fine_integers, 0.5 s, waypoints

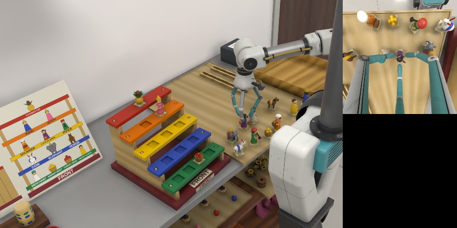R 479 -377 76, 0 0 -100, 56 83 0, 37, tips 0 -25 200, 22 13 200, -21 12 200. Base. Camera -304 687 1028, 62 -54 -57, -70 -71 -9
47874,-37727,7565,9180,30030,-4,3707,0,-2519,19951,2165,1254,19960,-2146,1203,19989,0,0,0

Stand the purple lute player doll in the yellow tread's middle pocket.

47877,-37730,7568,9176,30025,4,495,0,-982,19741,609,371,19658,-491,318,19688,3,-11,0
